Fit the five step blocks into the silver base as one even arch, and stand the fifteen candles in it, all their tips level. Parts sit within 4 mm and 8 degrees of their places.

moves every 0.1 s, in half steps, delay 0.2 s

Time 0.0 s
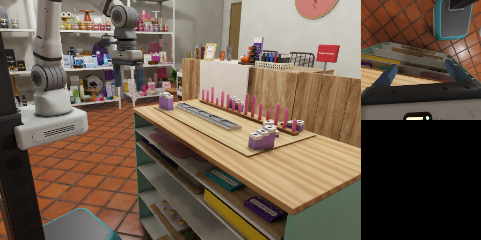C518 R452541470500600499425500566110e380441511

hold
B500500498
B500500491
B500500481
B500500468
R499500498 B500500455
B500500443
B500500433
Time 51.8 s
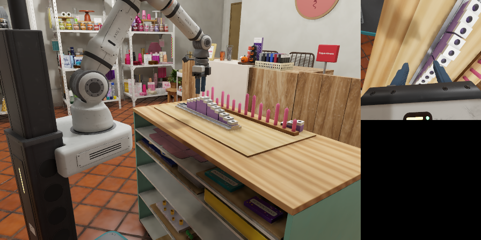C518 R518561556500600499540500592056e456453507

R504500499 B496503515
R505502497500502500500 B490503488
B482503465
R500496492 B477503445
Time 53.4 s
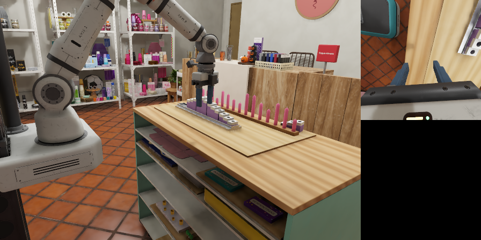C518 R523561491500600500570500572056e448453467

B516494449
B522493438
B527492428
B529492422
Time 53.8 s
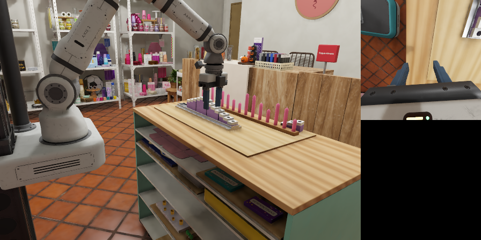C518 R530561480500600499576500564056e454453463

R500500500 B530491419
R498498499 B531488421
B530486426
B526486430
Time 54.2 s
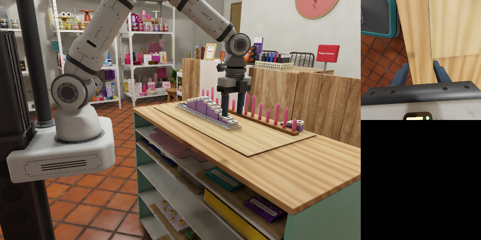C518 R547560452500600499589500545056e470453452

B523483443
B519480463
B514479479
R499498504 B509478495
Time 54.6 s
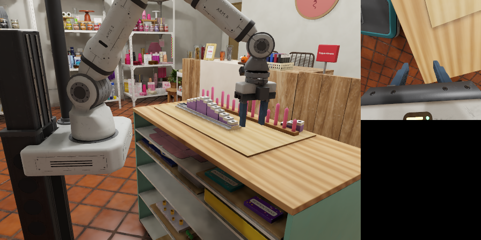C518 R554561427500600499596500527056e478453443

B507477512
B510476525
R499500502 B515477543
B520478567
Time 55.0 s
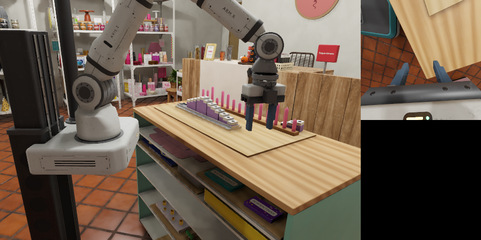C518 R556561423500600499597500523056e480453442

R501500504 B525479590
R501500504500498500500 B528481609
B531483623
R501500504 B533485631
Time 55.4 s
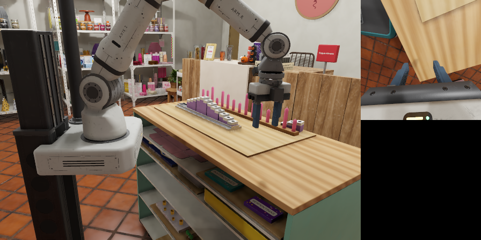C518 R566560434500600499595500531056e490453449

B534488634
B533491632
B529492627
B526495613
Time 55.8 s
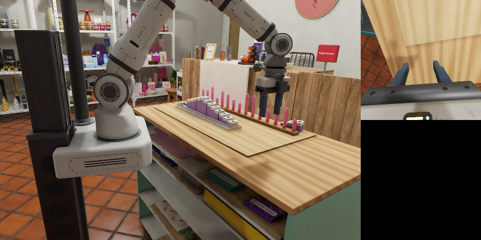C518 R577560461500600500588500548056e498453460

B523499592
R502502501 B517500572
B510501552
R499498496
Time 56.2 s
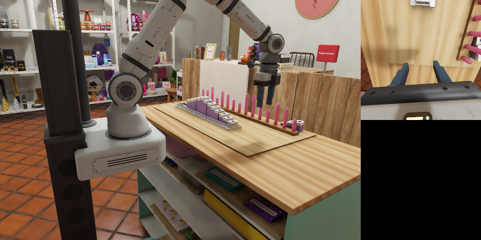C518 R582561492500600499576500565056e505453475

R501500498500502500500
R501500496
hold
R499498498
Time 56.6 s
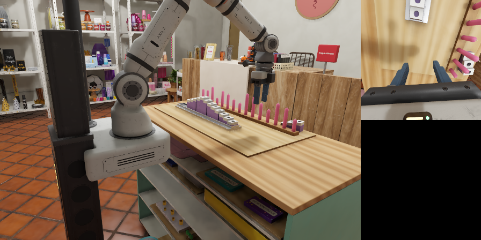C518 R582561503500600499571500570056e507453480

hold
hold
hold
R525498507 B500500500
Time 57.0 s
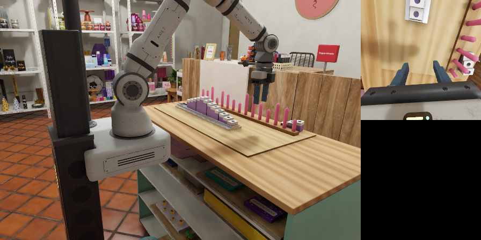C518 R582561503500600499571500571056e507453480

R554494515
R584494526
R600492530
R609490533
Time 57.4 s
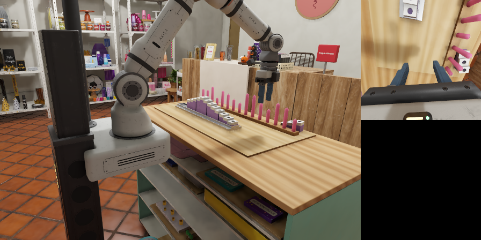C518 R589560505500600499571500571056e510455481

R611492533
R613496534
R611504533
R600530530501502498500
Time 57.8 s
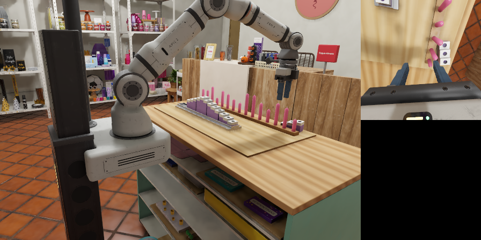C518 R611558512500600499571501570056e525469486

R582562525
R557588518
R536598512
R517586505
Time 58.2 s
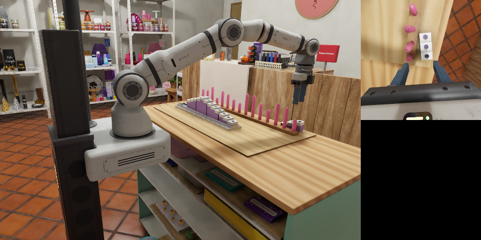C518 R630566518500600499572501570056e541492491

R508564502
R502532501
R500512500
hold
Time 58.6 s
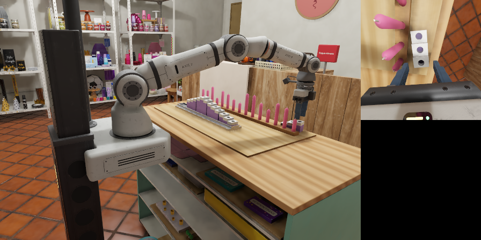C518 R634583519500600499572501570056e547506493

hold
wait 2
R498518499
R498536499
R498546499
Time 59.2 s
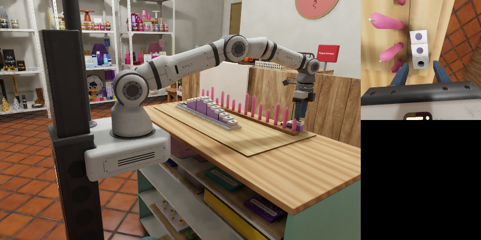C518 R634583519500600499572500570056e547506493

R500540500
R500524500
hold
hold
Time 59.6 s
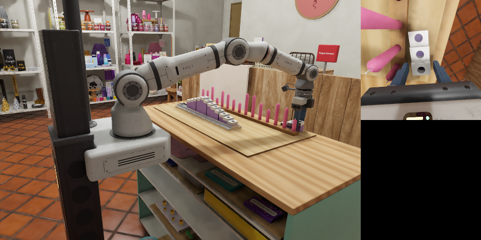C518 R634591519500600499572500570056e548509493

hold
hold
R500500500500500500460
R498500499500500500460
R498500499500500500460
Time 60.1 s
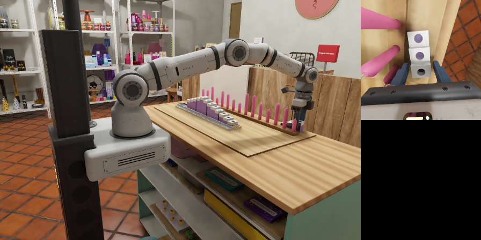C518 R634592519500600499572500570056e548510493

R500498500500500500460
R500500500500500500460
hold
R500498500
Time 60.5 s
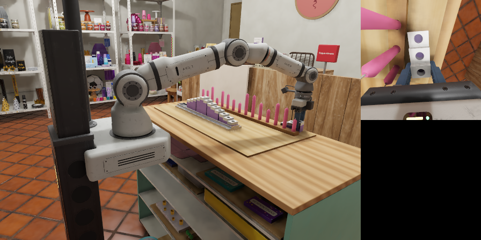C518 R634592519500600499572500570040e548510493

R500494500
R500484500
R498456499
R498428499500502500500
R500402500500504500500
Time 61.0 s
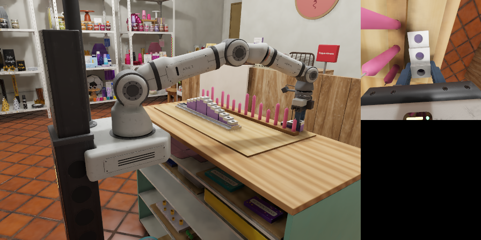C518 R634590519500600499572500570040e547508493

R500388500500504500500
R500382500500504500500
R495384503500504500500
R477394514500504500500
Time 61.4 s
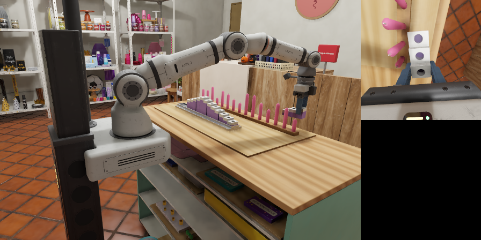C518 R634570519501600499573500568040e545501492

R456410531500504500500
R428442550500504500500
R412474563500504500500
R404494569499504502500
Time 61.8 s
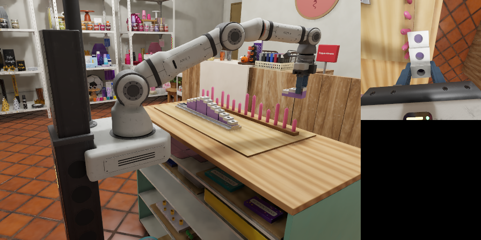C518 R628550523501600499575500566040e538488494

R404498569501504502500
R404500569502506501500
R402498568
R402498570500504500500
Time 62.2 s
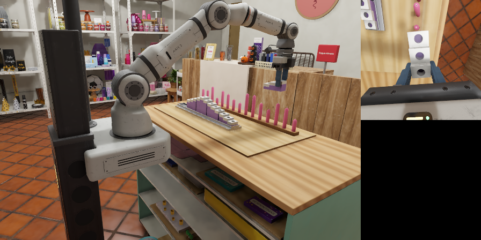C518 R611549535501600499577500564040e527476498

R403498571499504502500
R404500569499504502500
R404498569500504500500
R404498569500504500500
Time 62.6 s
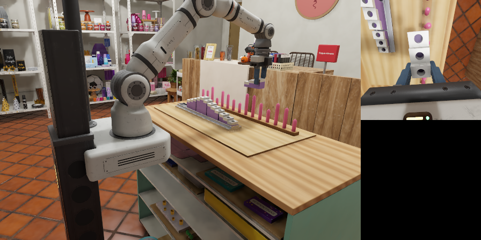C518 R589549551501600499579500561040e512465503

R404498569502504501500
R404498569501504502500
R404498569499504502500
R404498569500504500500
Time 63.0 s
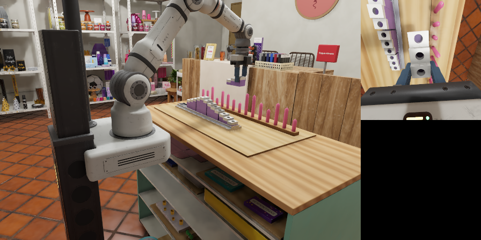C518 R572549564501600499581499559040e504461507

R404500569500506500500
R404498569
R404498569502504501500
R404500569502504501500
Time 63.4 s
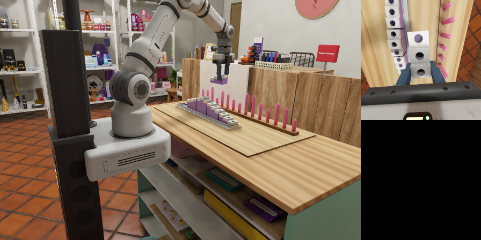C518 R549549580501600499583500556040e493459513

R403500566501504502500
R402502568499504502500
R406506567500504500500
R411526565500504500500
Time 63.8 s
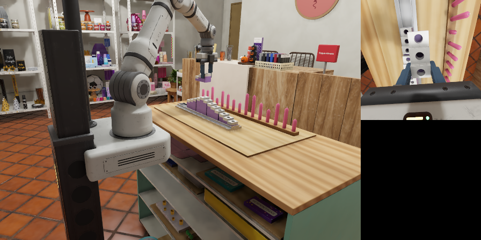C518 R530549594501600500584500554040e485459519

R422552555
R445582541
R468602524502502501500
R487610509
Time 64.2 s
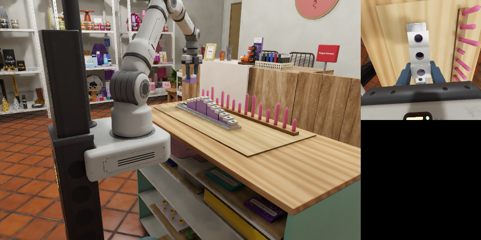C518 R514554605501600499586500552039e481462526

R496608501
R501590498
R501566498
R500532500
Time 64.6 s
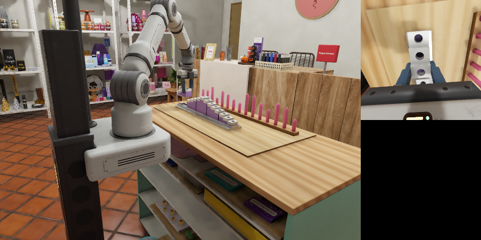C518 R510576609501600500586500551039e481470534

R500510500
hold
R501498498
hold
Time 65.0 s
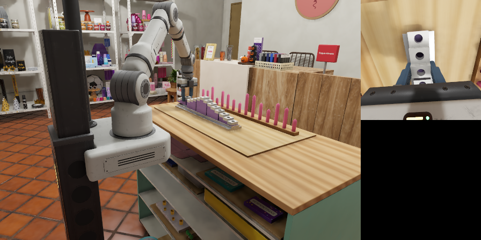C518 R510585609501600500586499551039e482474537

R501502496500498500500
R504504493
R505506491500498500500
R504504493
R501506496
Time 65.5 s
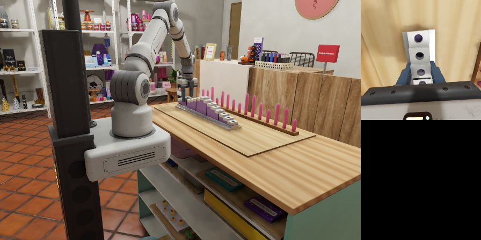C518 R510585608501600500586500552039e483474537

R501506498
R501508498
R500510500
R500510500
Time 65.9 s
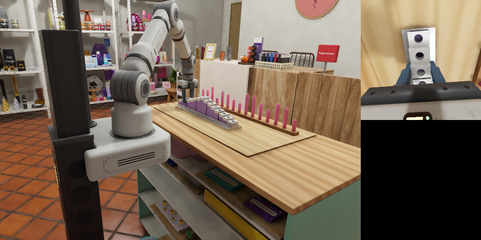C518 R511587607501600500585499552039e483474537

R500510500
R500508500
R498508499
hold
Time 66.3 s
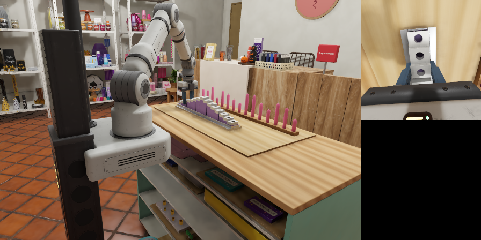C518 R511589607501600500585499552039e483475537

hold
R500500500
hold
hold
hold
R500500500500500500514
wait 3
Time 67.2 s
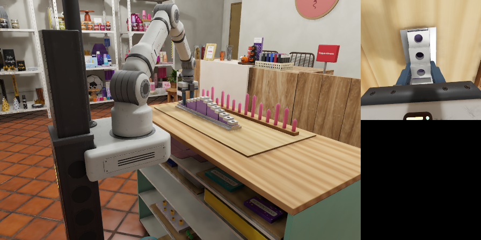C518 R511589607501600500585500552043e484475538

hold
hold
R500496500
R500476500
R501450498500496500500
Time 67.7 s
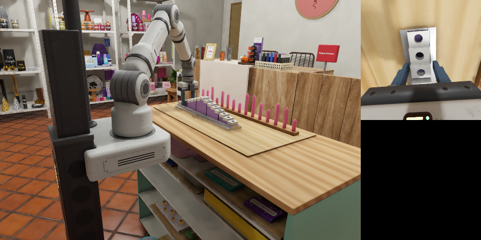C518 R511589607501600500585500552053e484475538

R499426498500480500500
R501412498500462500500
R507410496500444500500
R519414491500432500500
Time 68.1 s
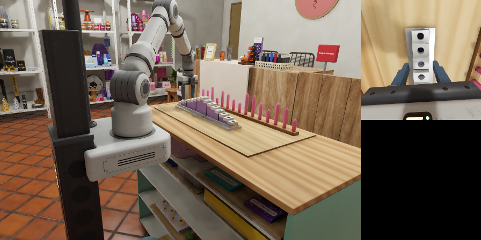C518 R511578607501600500580500560053e482471534

R536426483500426500500
R553440475500426500500
R567460469500426500500
R573478462500426500500
